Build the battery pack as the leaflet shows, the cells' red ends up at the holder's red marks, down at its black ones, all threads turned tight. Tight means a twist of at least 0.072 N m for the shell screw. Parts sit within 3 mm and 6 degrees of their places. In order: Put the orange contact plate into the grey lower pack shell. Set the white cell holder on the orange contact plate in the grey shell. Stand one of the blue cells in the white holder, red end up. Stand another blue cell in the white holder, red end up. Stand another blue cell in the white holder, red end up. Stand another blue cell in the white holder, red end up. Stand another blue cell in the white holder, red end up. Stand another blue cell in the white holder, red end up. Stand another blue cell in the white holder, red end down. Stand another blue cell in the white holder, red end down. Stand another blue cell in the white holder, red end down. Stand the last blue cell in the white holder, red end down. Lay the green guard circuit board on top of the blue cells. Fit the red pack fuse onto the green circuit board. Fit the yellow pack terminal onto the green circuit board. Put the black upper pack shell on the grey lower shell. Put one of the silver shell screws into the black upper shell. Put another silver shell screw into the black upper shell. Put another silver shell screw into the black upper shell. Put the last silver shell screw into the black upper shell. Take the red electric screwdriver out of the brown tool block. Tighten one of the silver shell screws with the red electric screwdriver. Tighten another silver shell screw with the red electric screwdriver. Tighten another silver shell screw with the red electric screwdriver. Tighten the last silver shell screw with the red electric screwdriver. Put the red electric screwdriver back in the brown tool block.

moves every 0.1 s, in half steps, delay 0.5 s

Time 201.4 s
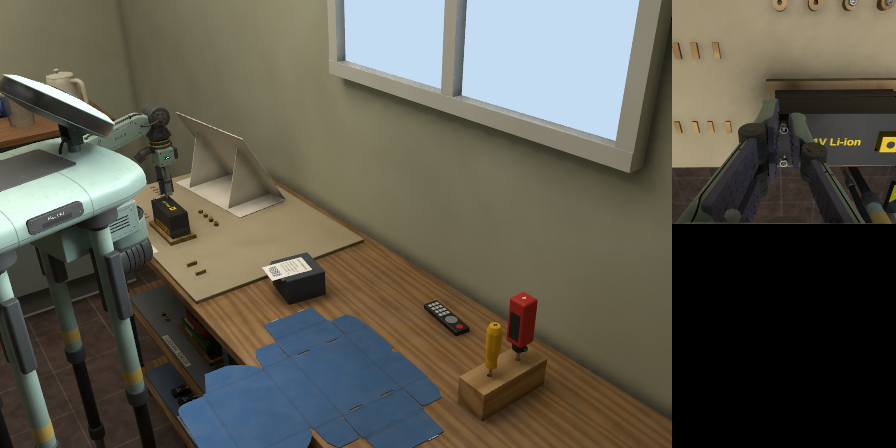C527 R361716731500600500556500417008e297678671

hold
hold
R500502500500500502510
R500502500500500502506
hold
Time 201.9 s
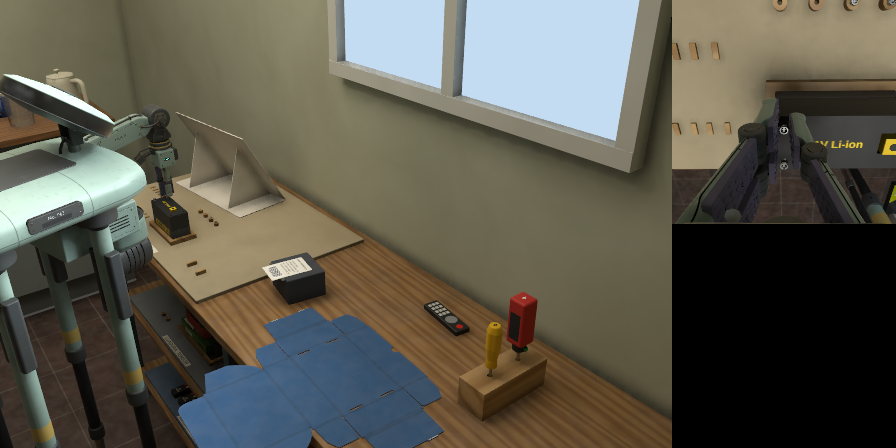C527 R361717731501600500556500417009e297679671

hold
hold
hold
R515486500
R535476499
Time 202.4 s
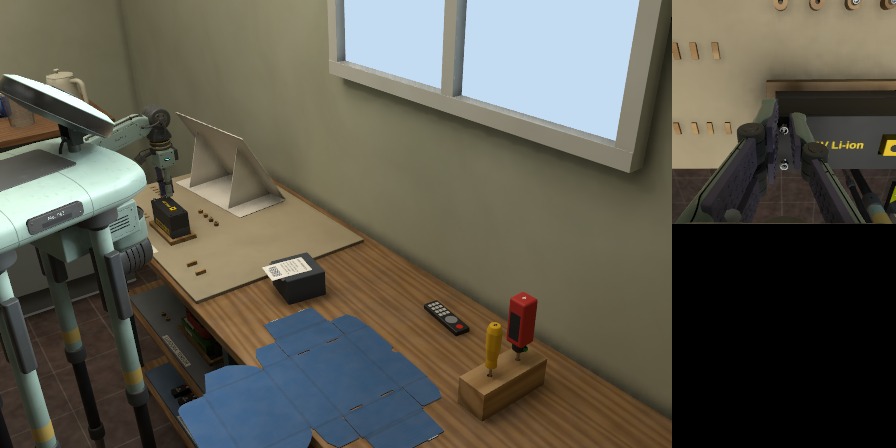C527 R361717731500600500556500417012e297678672

R564490498
R582518498e543496539
R584534499e545502540
R578536499e542506537
R578542499e542512537
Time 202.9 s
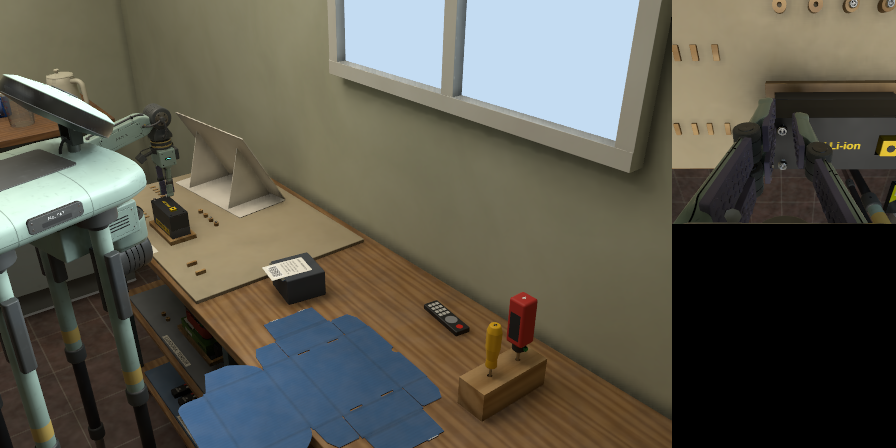C527 R363715731500600500556500417015e297678672

R582550500500500498500e547514540
R564554500e534518530
R537548499
R514528499
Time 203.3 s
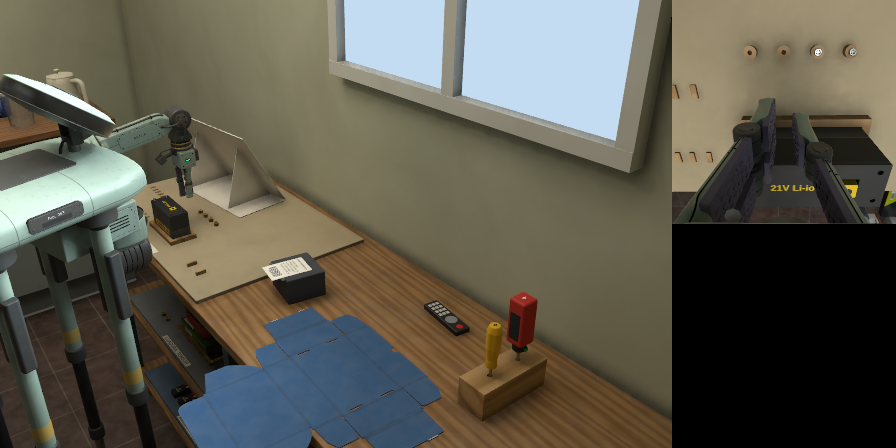C527 R379719731499600500556501417015e306677679

hold
hold
hold
R500500500
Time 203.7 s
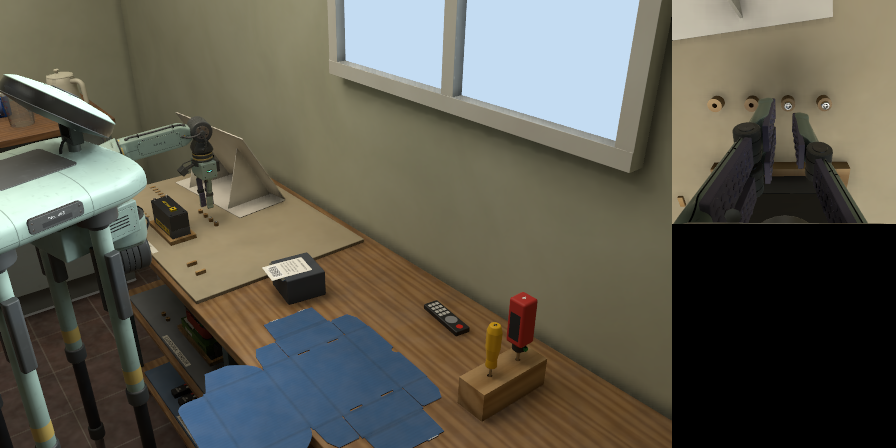C527 R393729731500600500556500417015e315679687

R500504500
R500516500
R500530502
R500532502
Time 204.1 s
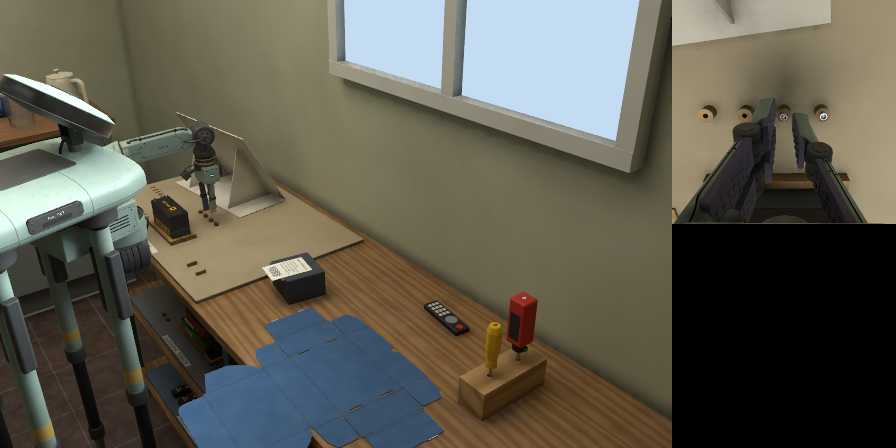C527 R394731731500600500556500417015e315681688

R500526500
R500514498
hold
hold
R500500500500500500492
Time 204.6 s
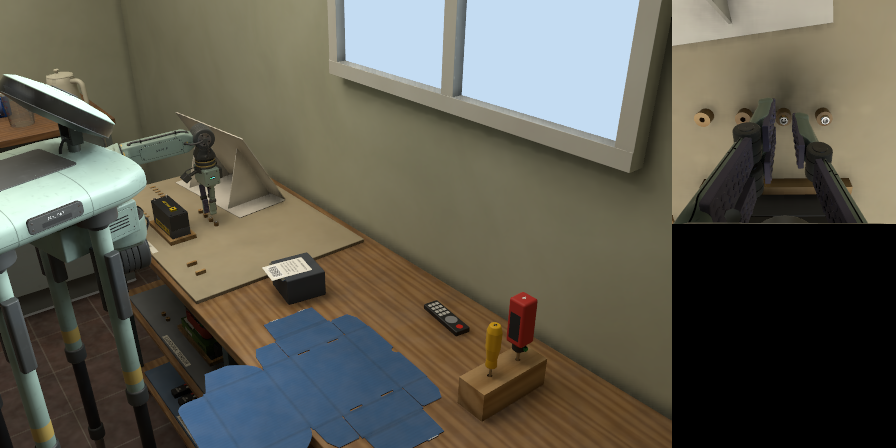C527 R394734731500600500556500417015e315683688

hold
hold
hold
hold
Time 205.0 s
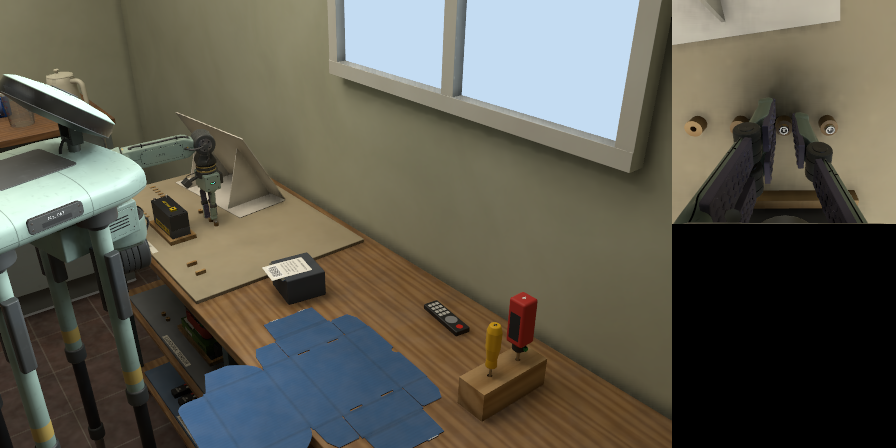C527 R394738731500600500556500417015e315685689

hold
R500500500500500500497
R500500500500500500497
R500500500500500500497
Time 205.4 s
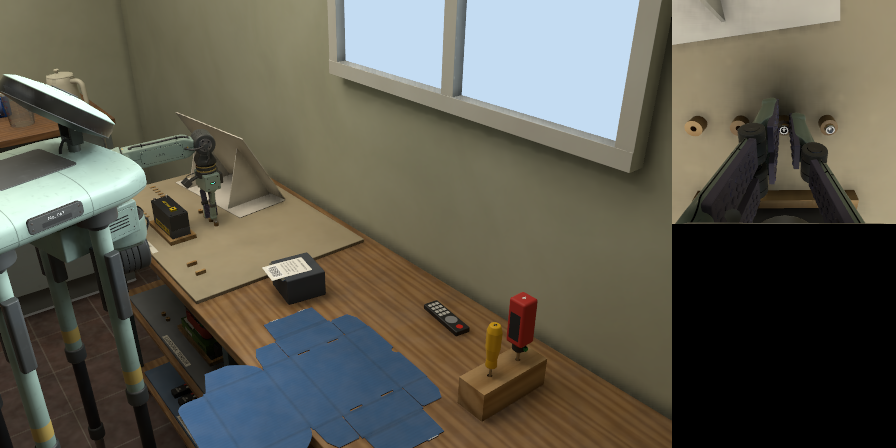C527 R394738731500600500556500417009e315685689

R500500500500500500497
R500500500500500500497
R500500500500500500497
R500500500500500500497
R500500500500500500497
R500500500500500500497
R500500500500500500497
R500496500500500500497
R500474498500500500497e500480494
R494446491500500500497
R482424476500500500497
R472414462500500500497
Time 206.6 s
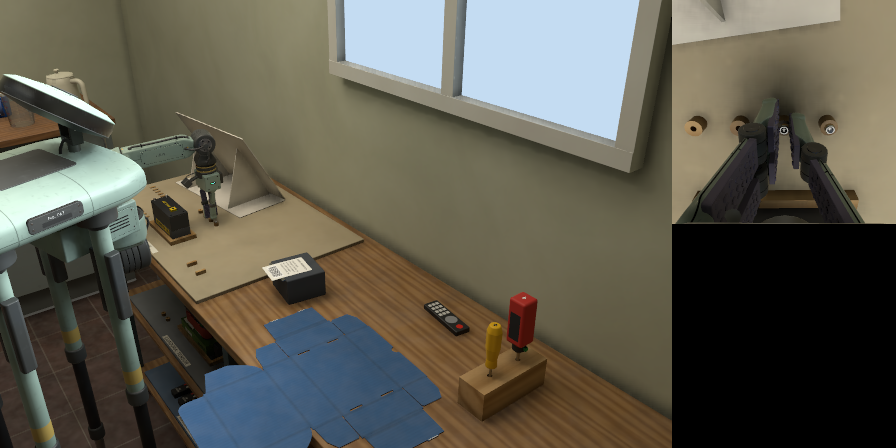C527 R394738731500600500556500417008e315685689

R468422456e473462466
R470434456e475464465
R464442447e469470460
R457440437e460476454
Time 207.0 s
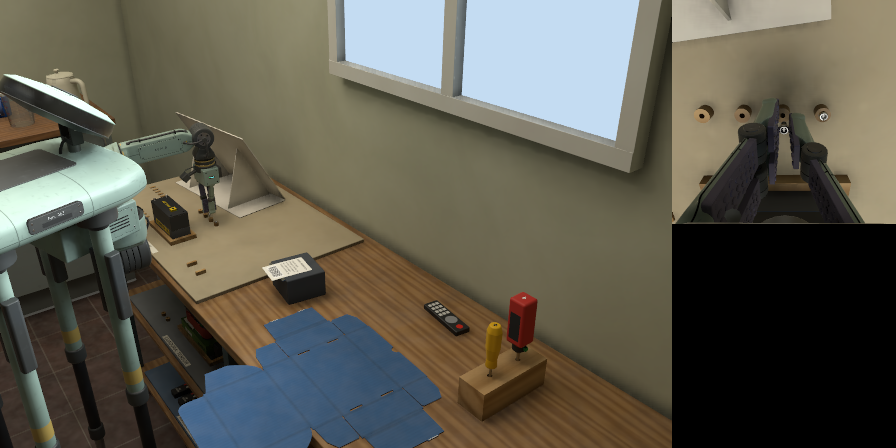C527 R393731730500600500556500417008e315682688

R451452430e454484450
R449472430e452492448
R453496436
R456508439
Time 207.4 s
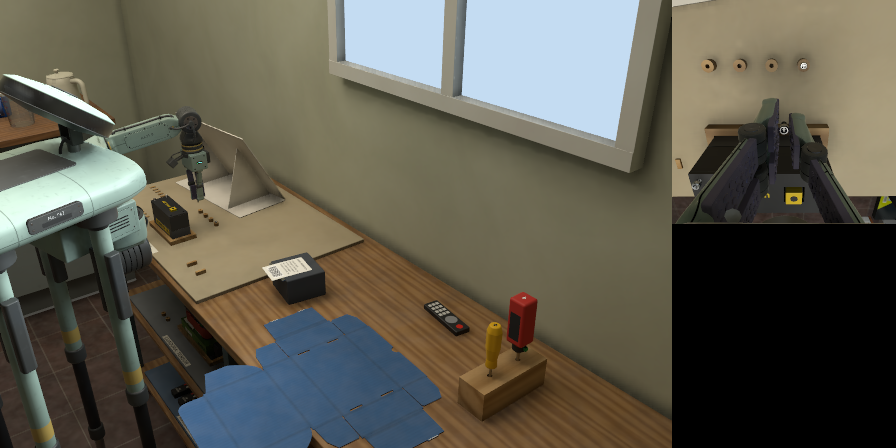C527 R387715721500600501556500417008e309674681

R467526453
R480536470
R491526488
R497510497
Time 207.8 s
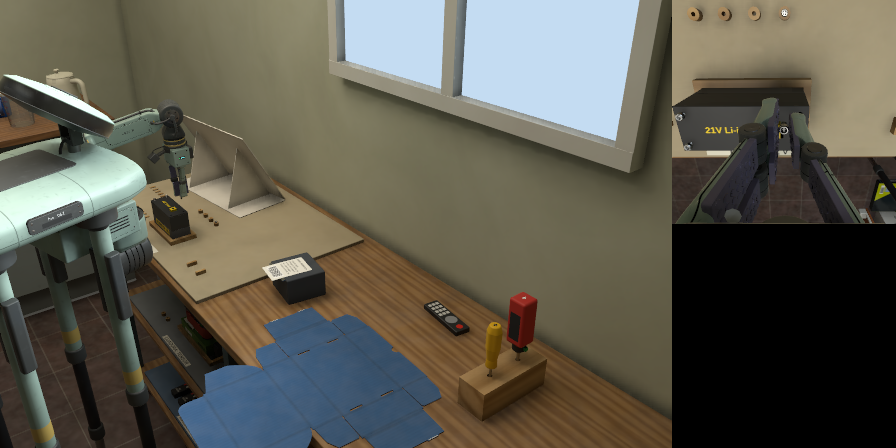C527 R377707707500600501556501417008e300671670

R500502500500500500497
hold
R500500500
hold
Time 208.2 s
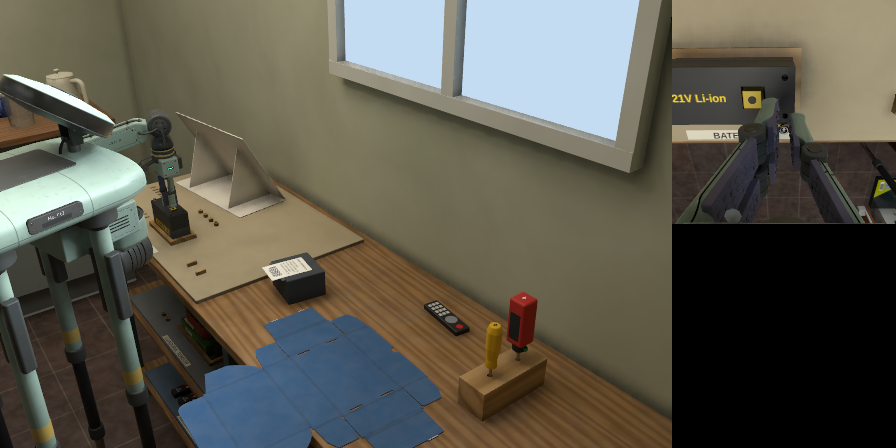C527 R372712698500600500556500417008e292675663

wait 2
R502504500500498500500
R502508501
R502512501e500498498
R500514500
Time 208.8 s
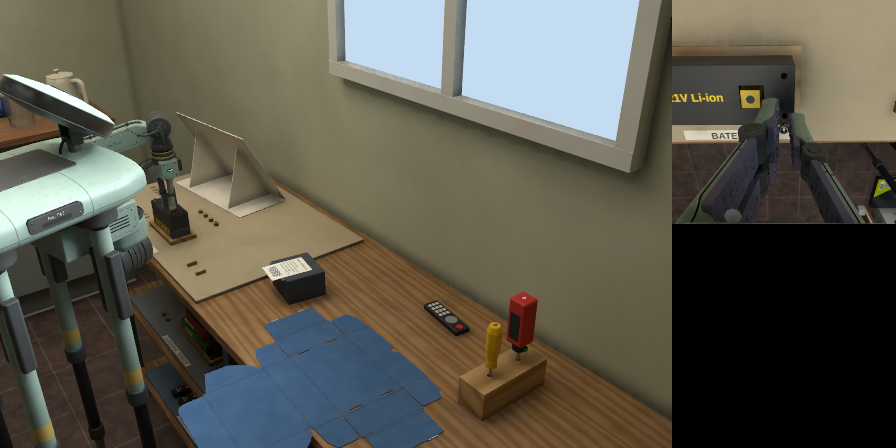C527 R371712698500600500556500417008e291676663

R500514500
R500512500
R500508500
hold
hold
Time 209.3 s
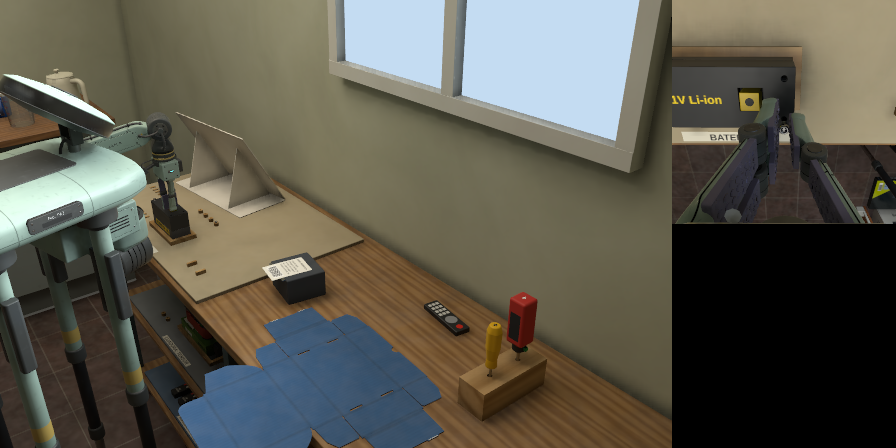C527 R372714698500600500557500418008e291676663

hold
R500504500
R498506500
hold
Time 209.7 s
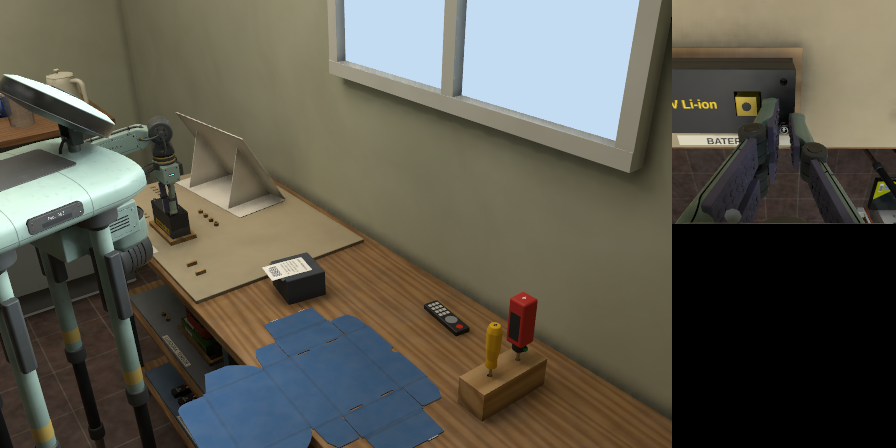C527 R372716698500600500557500418008e291677663

hold
R500502500500500500510
R500500500500500500506
R500500500
hold
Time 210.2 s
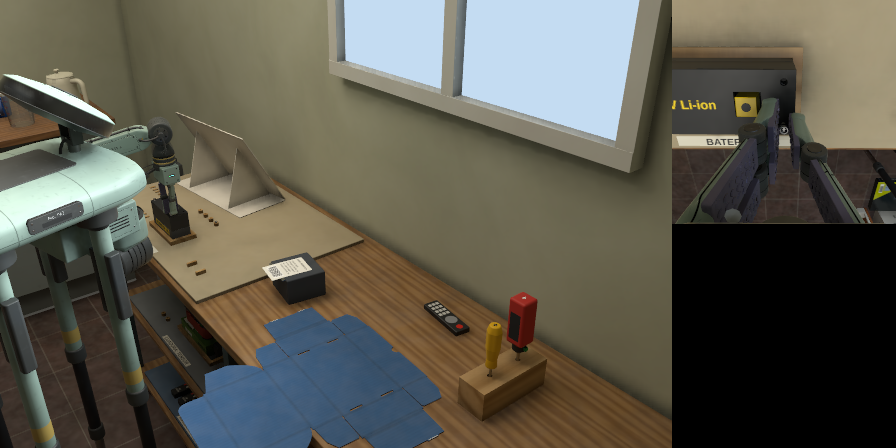C527 R372717698500600500557500418008e291677663

hold
hold
hold
hold
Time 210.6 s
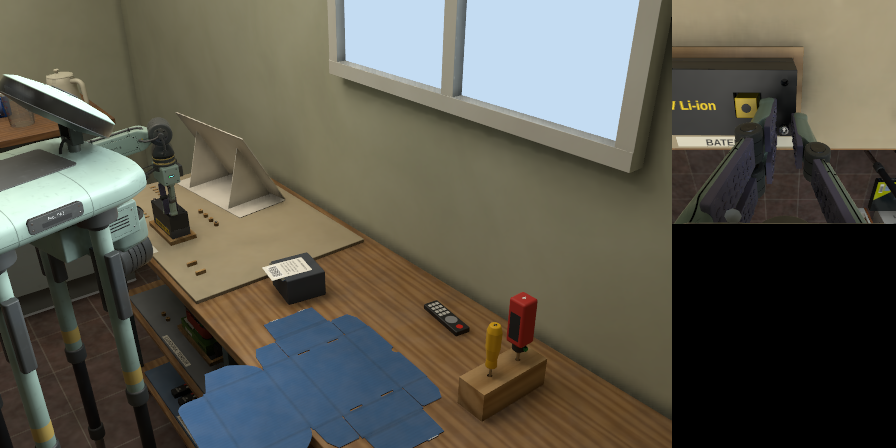C527 R371717698500600500557500418016e291677663

hold
R508484508
R521470517
R545478538e543474539
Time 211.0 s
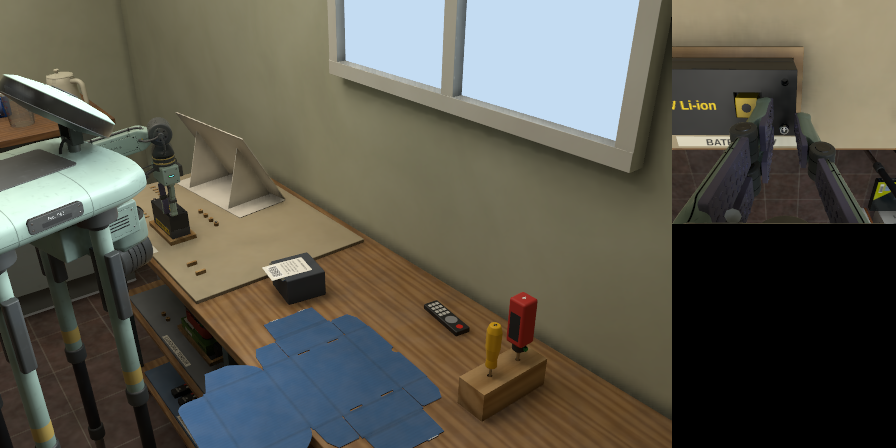C527 R371717698500600500557500418016e291677663

R563498554e559478555
R566512558e560490557
R560516551e553498548
R558522551e555502548
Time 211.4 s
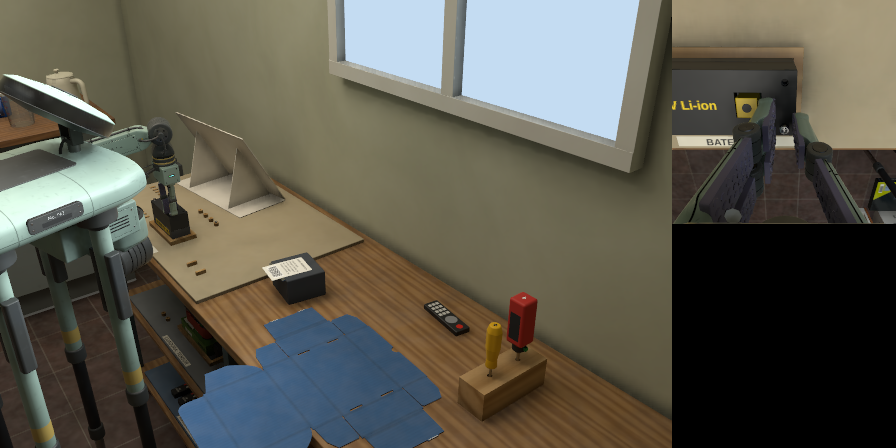C527 R372716699500600500557500418015e291677664

R563532554e558506549
R561548553e553516546
R555562548e548526544
R537564532e528528530
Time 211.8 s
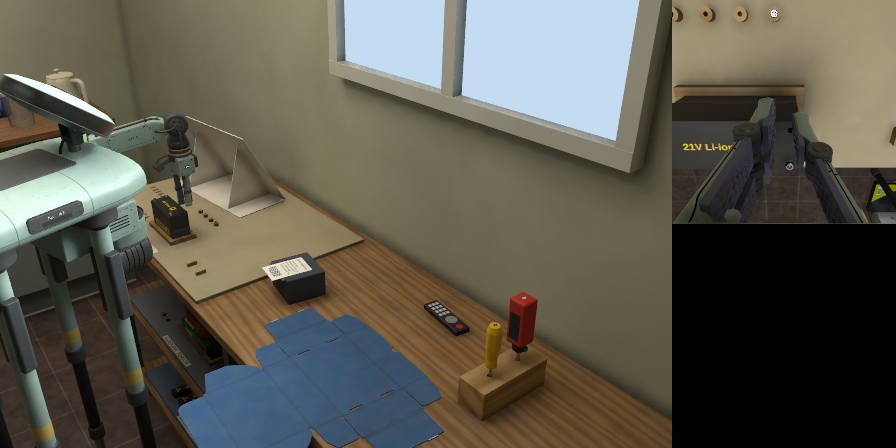C527 R383714708500600499557500418015e302673674

R516554515
R503530503
R500510500
R500502500
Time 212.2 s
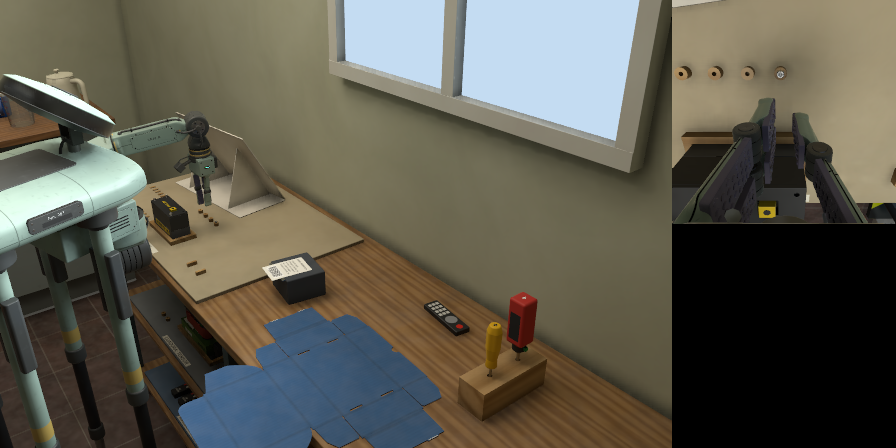C527 R395721719500600499557500418015e313674684

hold
R500502500
R500516500
R500530498
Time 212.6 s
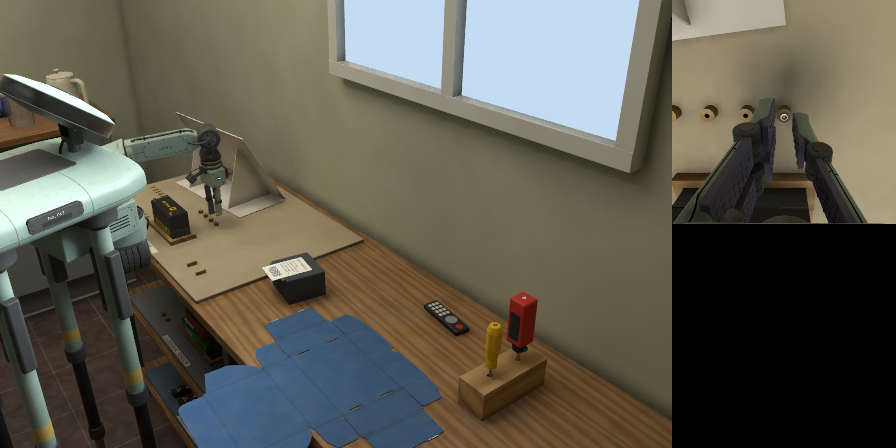C527 R400731723500600500557500418015e317679688

R500532498
R498526500
R498514500
hold
R502500500500500500492
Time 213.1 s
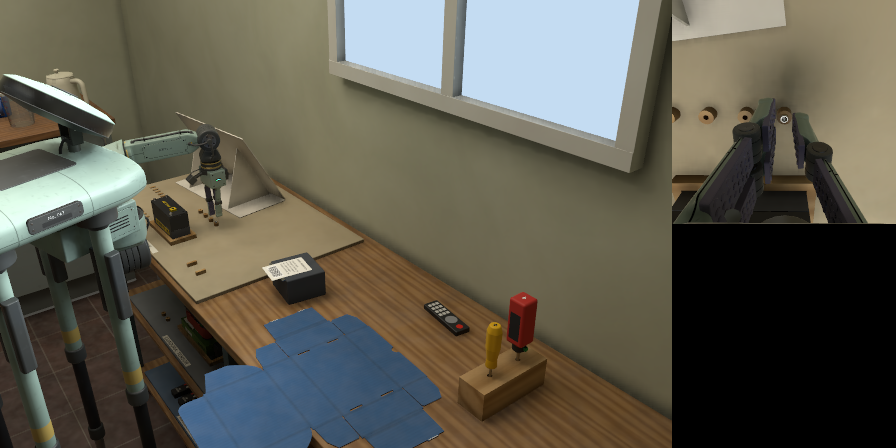C527 R400732723500600500557500418015e317680688

hold
R500500500
hold
hold
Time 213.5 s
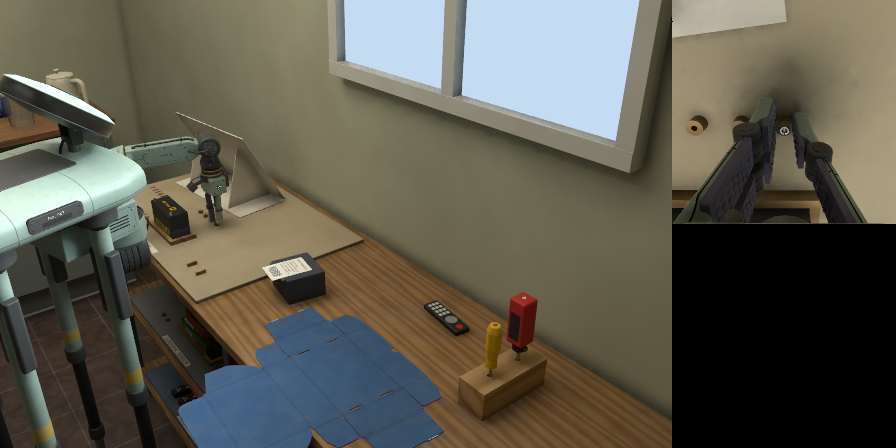C527 R400738723500600500557500418015e316682689

hold
hold
hold
hold
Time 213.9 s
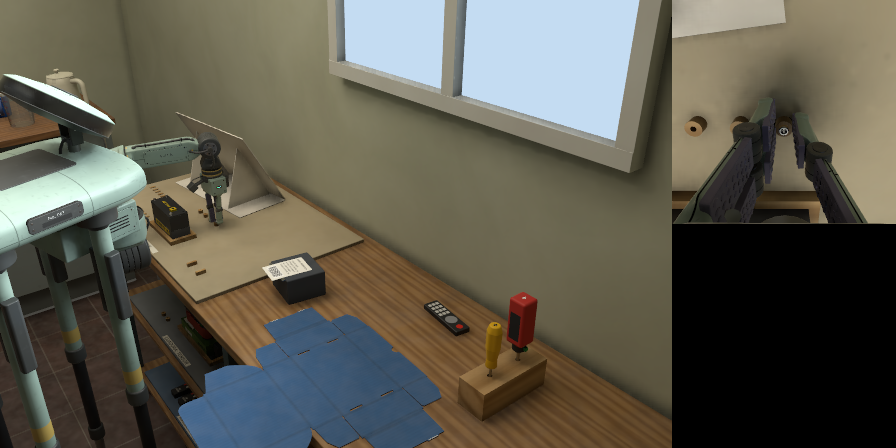C527 R400738723500600500557500418015e316682689

R500500500500500500497
R500500500500500500497
R500500500500500500497
R500500500500500500497
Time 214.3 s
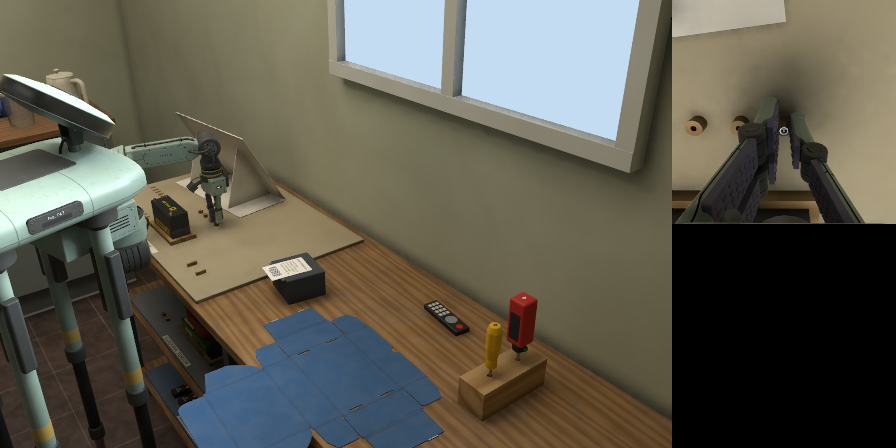C527 R400738723500600500557500418009e316682689

R500500500500500500497
R500500500500500500497
R500500500500500500497
R500500500500500500497
R500500500500500500497
R500496500500500500497
R497474497500500500497e498482492
R489446490500500500497e494470485
R470426472e476464471
R454420456e461464458
R448430451e456470455
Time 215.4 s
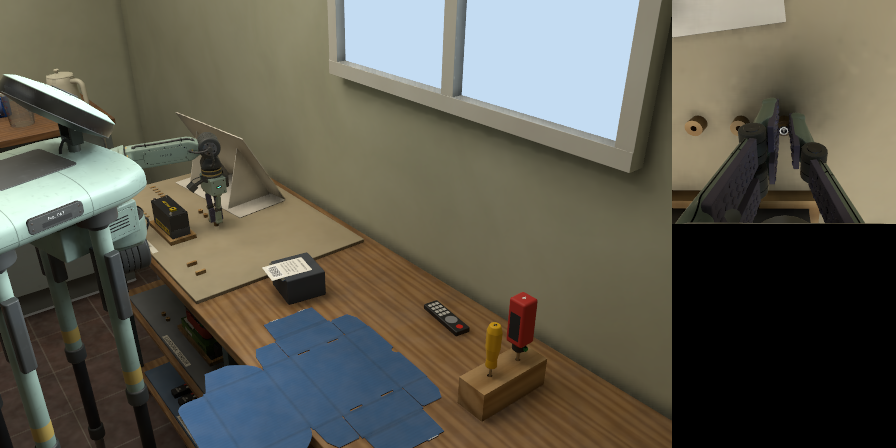C527 R400738723500600500557500418008e316682689

R451442454e459478459
R451448453e458482457
R448452449e457486453
R454472456e461496460
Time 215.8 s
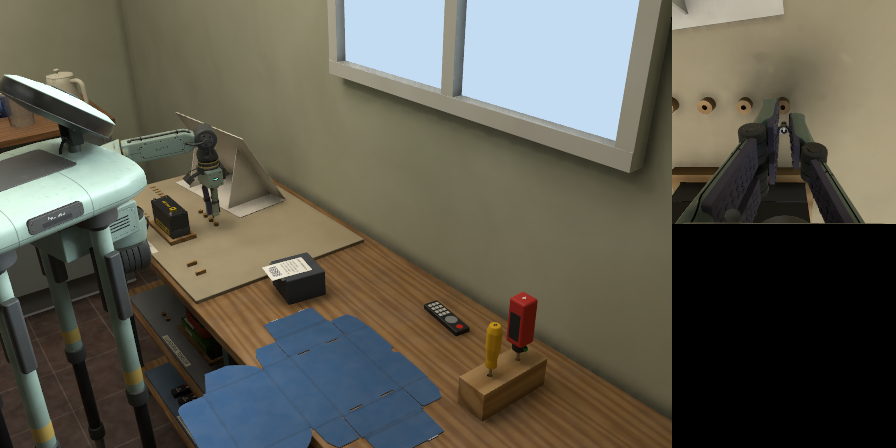C527 R397728721500600500557500418008e314677686

R468498471e471504474
R484508487
R495504495
R500500498500500500497
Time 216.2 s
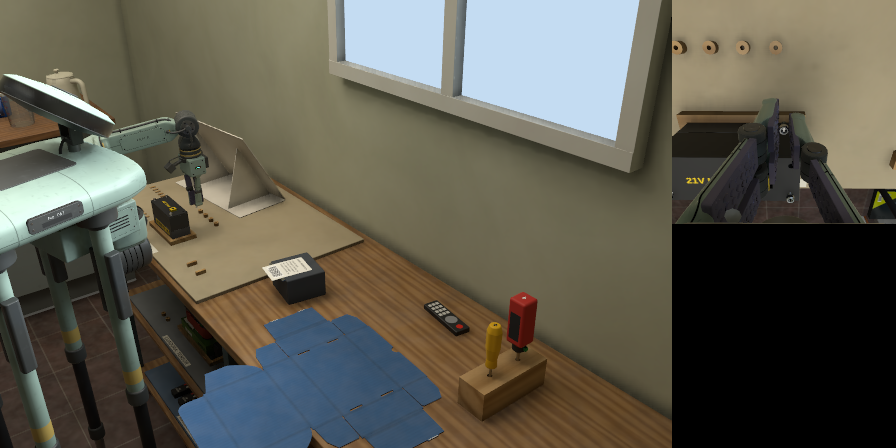C527 R387715711500600501557500418008e305672676

R500500500
hold
hold
hold
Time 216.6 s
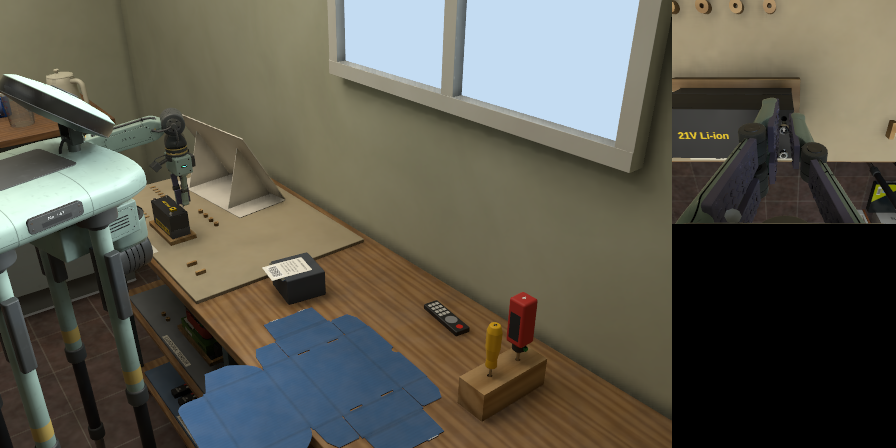C527 R380712704500600500557500418008e299672670

R500508500
R500516500
R500520500
R500518500
hold
R500504500
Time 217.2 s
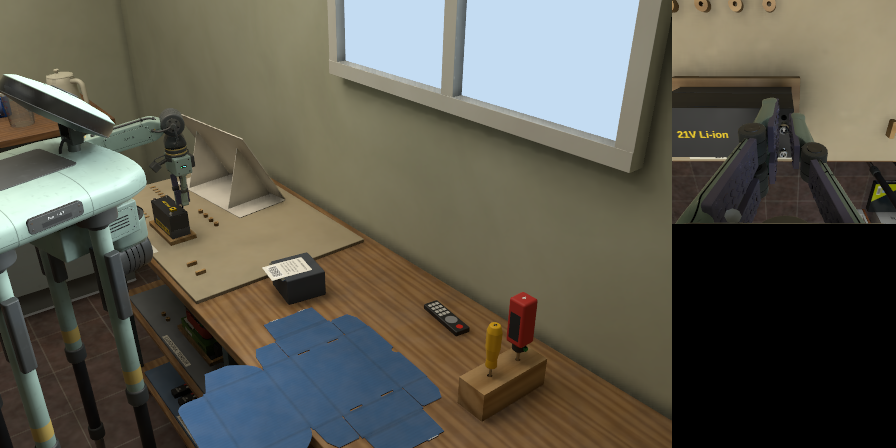C527 R380712704500600500557500418008e298672670

R500500500500500500497
hold
hold
hold
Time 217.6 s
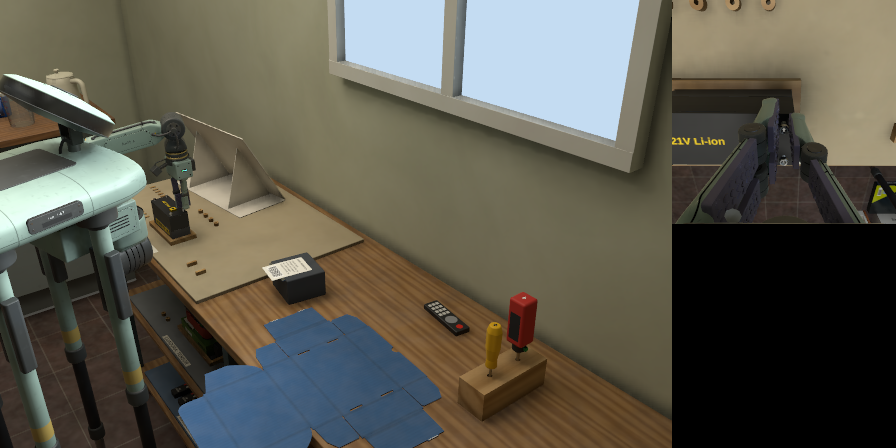C527 R380716704500600500557500418008e298674670

hold
R500504500
R500506500
R500506500
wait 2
R500502500500500500510
R500502500500500500506
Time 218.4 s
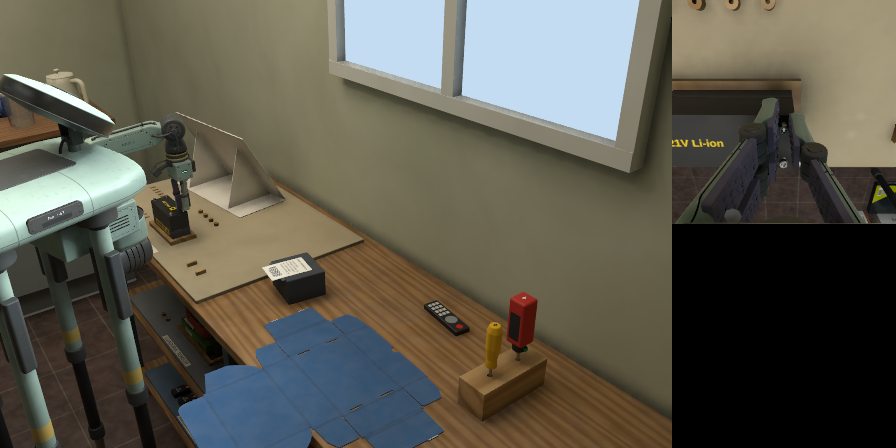C527 R380716704500600500557500418008e298674671

hold
hold
hold
hold
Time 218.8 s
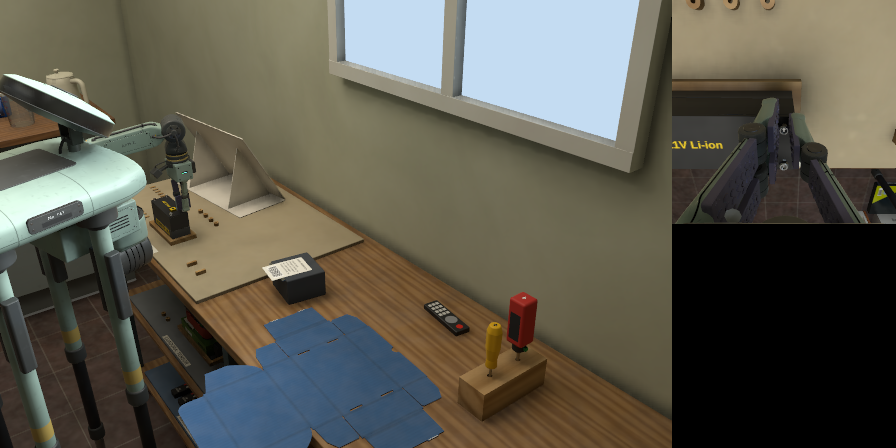C527 R380717704500600500557500418008e298675671

R511476495
R530454486500500500505
R562446468e548480535
R591454452500500500509e570476548
R608464444e587472552
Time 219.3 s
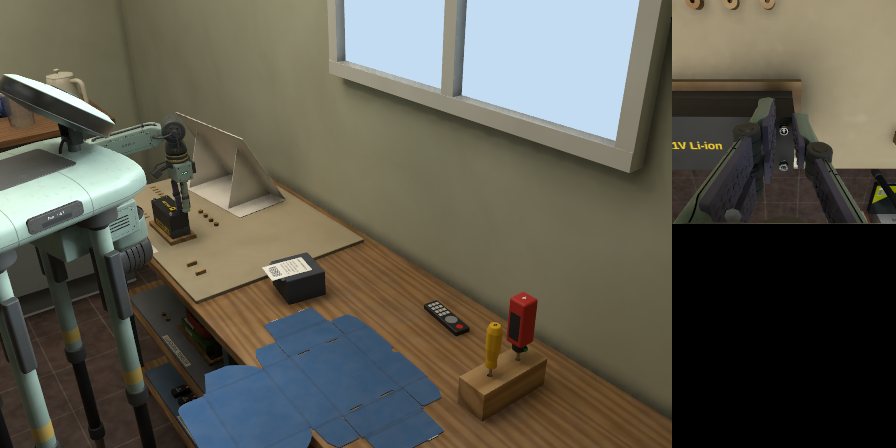C527 R380717704500600500557500418015e298675671

R617466440500500500505e601476557
R617470440e607472547
R615472440500500498505e610470536
R616472438e622488541
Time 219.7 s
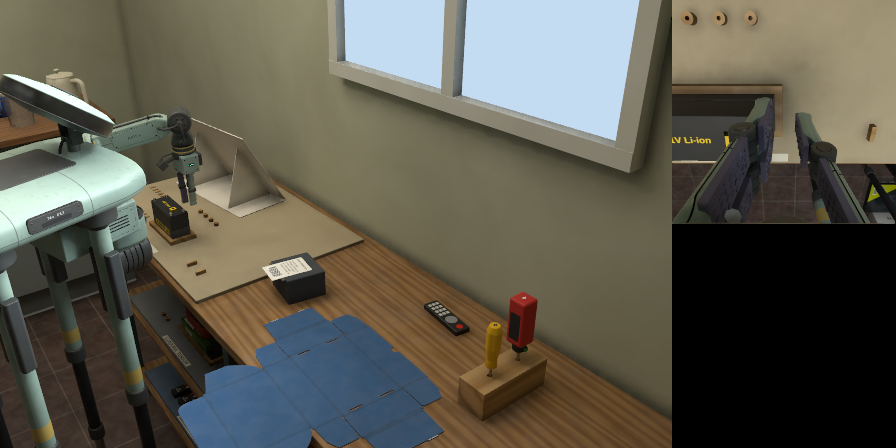C527 R389709699500600500557500418021e303671674

R615472440500500498505e626492534
R619472441e637498527
R613472443500500500505e632492510
R617472440e636492499
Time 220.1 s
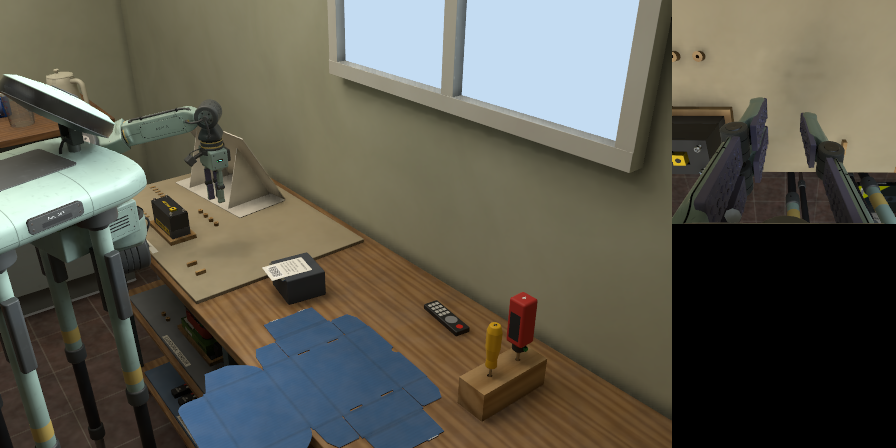C527 R413702687500600500557501418029e323665685

R618470437500500498505e637496488
R617472440
R615472442500502498506
R615472442
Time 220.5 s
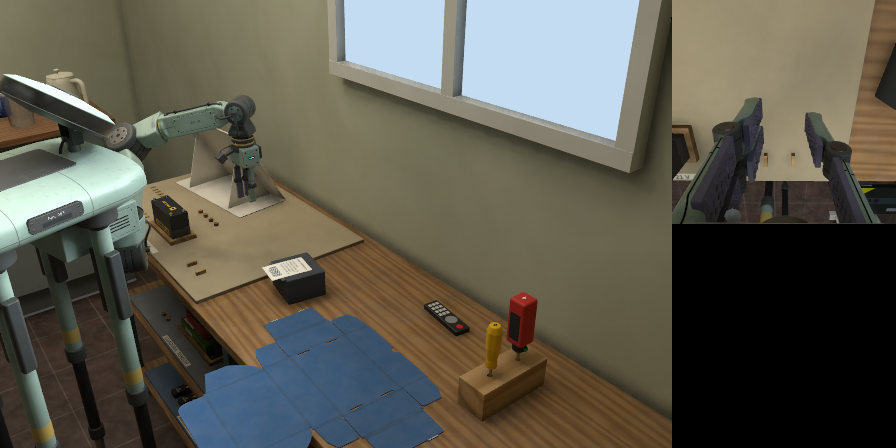C527 R437696675500600500557500418037e349662692

R617472440501500498506e613480434
R617472440e612484422
R617470442501500498505e613490410
R614472444e610500398
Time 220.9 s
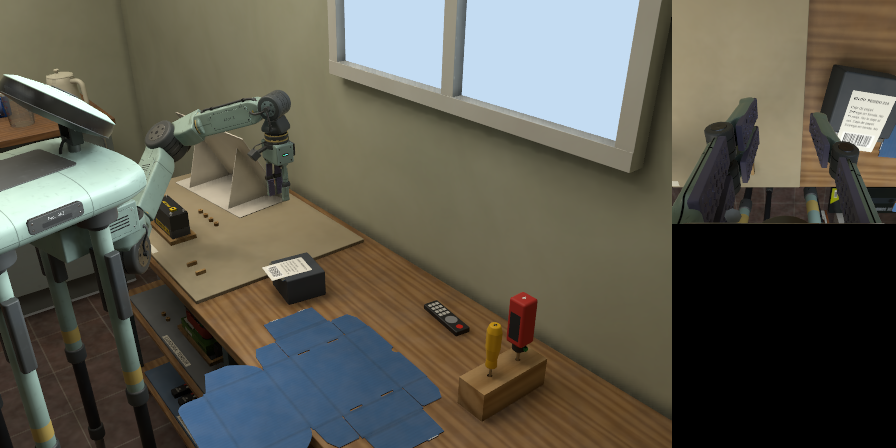C527 R461690663499600500557500418046e378661690

R609474448e604504387
R586480458e581506397
R566484469e559500407
R536492487e529498445
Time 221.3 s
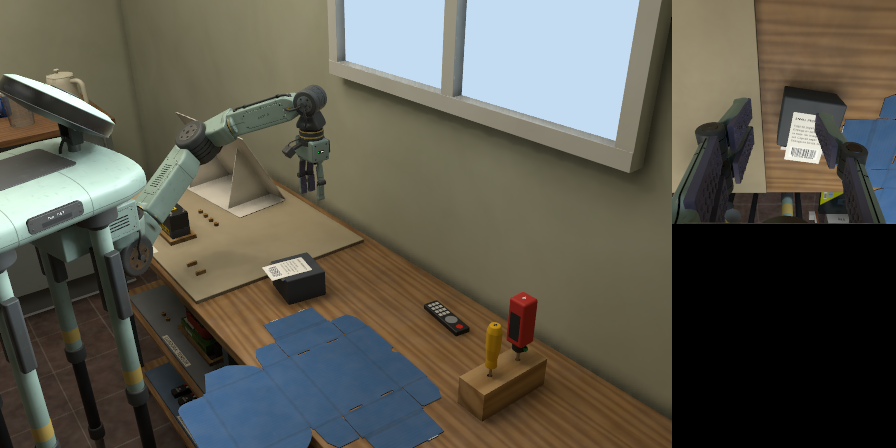C527 R485684650499600500557500418055e403657677

Re508498482
R501500506
hold
hold
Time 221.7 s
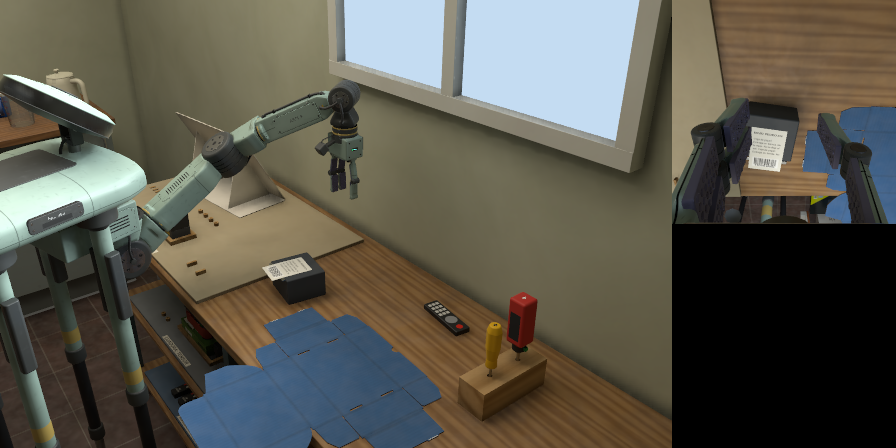C527 R505679640499600500557500418058e425658654

hold
B500498500
B498492500
B495483500
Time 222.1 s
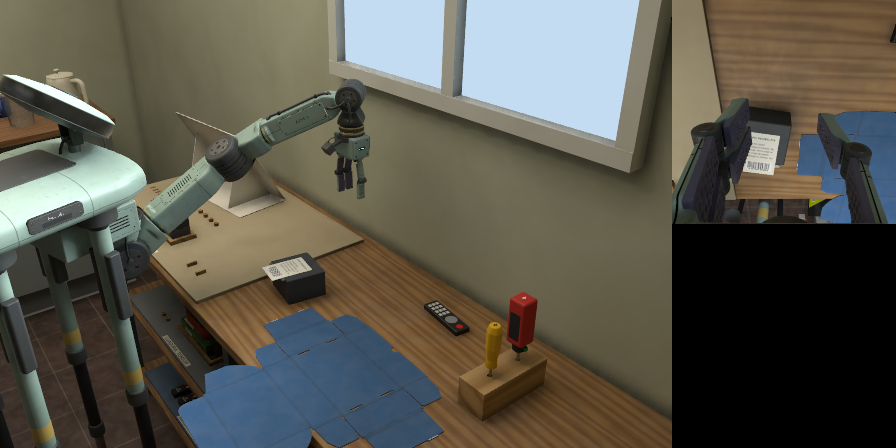C527 R508678639500600500557500418058e428658647

B493474500
B492467500
B491464500
B490463500
B490462500
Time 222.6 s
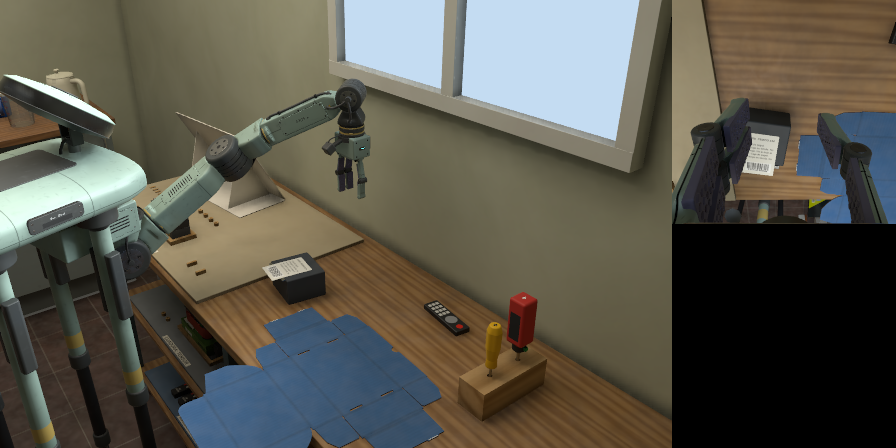C527 R509678638500600500557500418058e429658646

B491465500
B493472500
B494479500
B496487500
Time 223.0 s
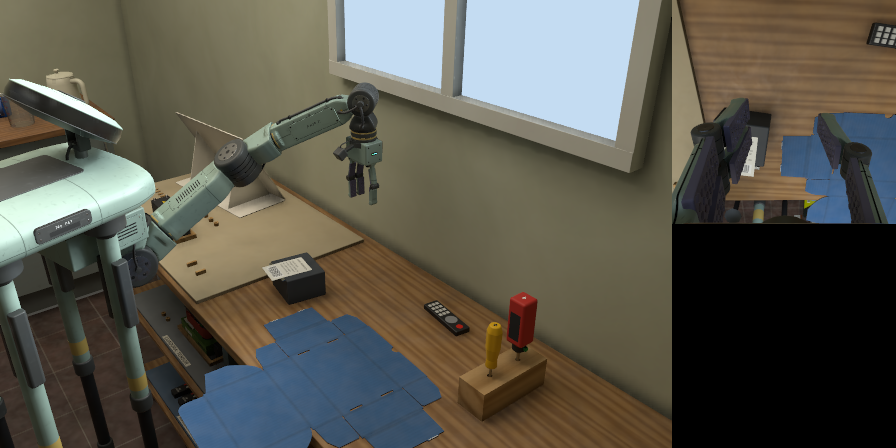C527 R517678628500600500556500417058e437658636

hold
hold
B500500500
B500497500
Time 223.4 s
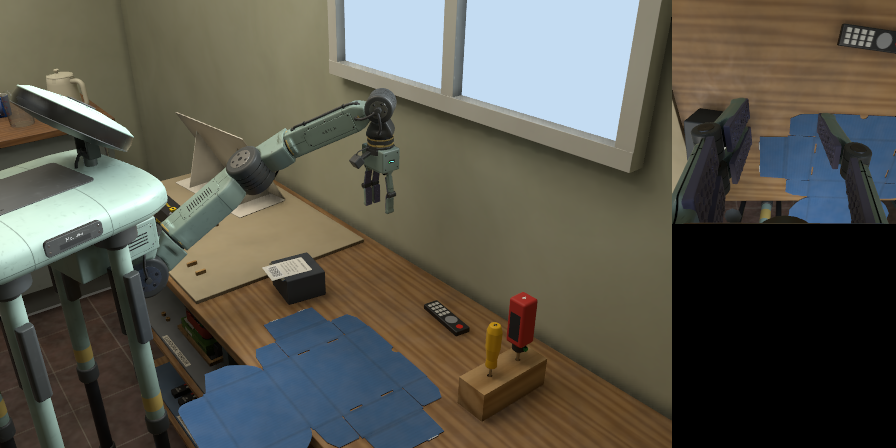C527 R526678616500600500557500418058e446658624

B499495500
B499495500
B498494500
B498493500
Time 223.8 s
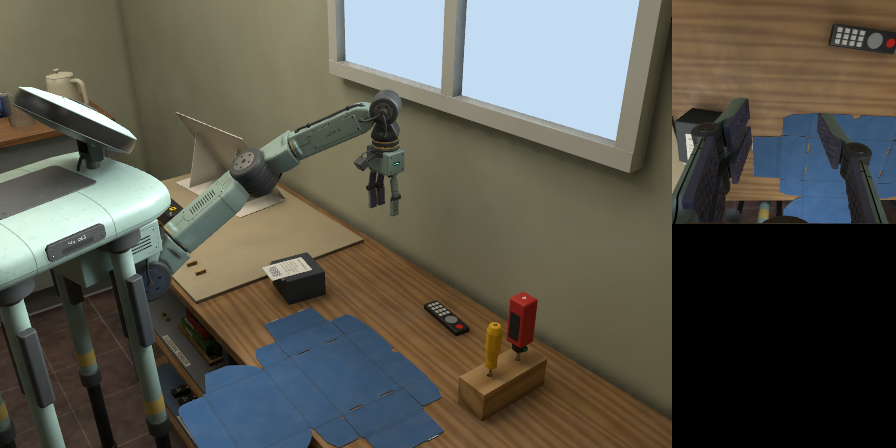C527 R528678613500600500557500418058e448658621

B498492500
B498492500
B498491500
B497491500
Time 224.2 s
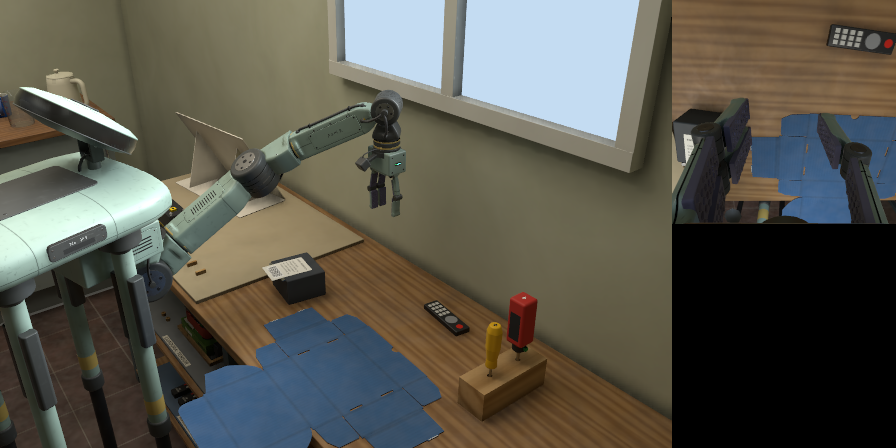C527 R529678612500600500557500418058e449658620

B497490500
B497490500
B498489500
B497489500
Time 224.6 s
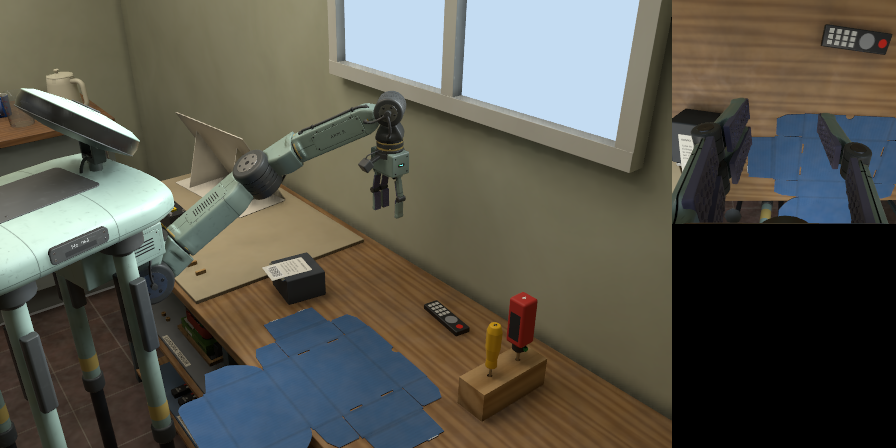C527 R531678610500600500557500418058e450658618

B497489500
B497489500
B498489500
B497490500
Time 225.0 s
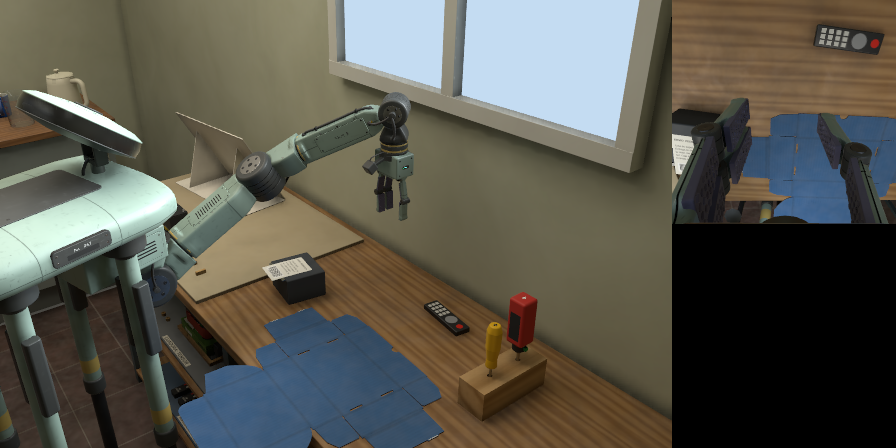C527 R533678606500600500557500418058e453658614

B497490500
B497490500
B498491500
B498492500
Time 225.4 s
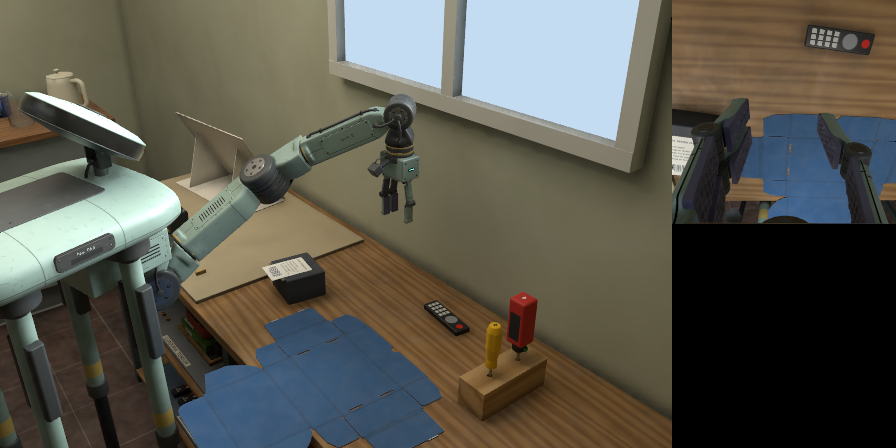C527 R536678602500600500557500418058e456658611

B498492500
B498493500
B498494500
B499495500
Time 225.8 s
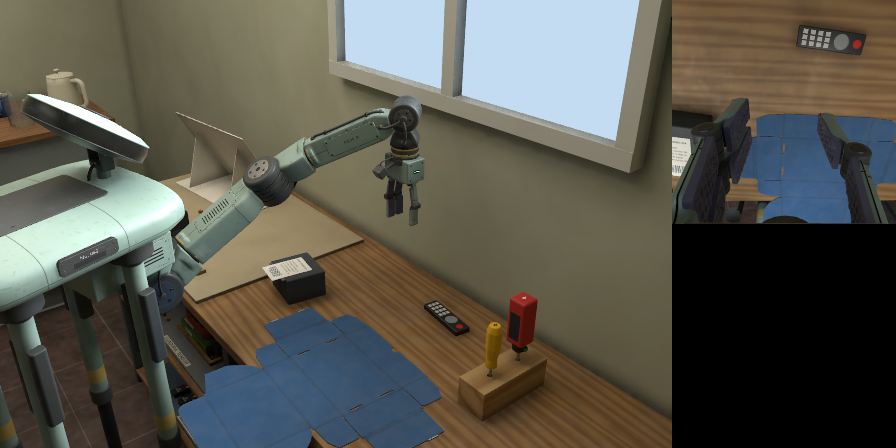C527 R538678599500600500557500418058e458658607

B499496500
B499496500
hold
hold
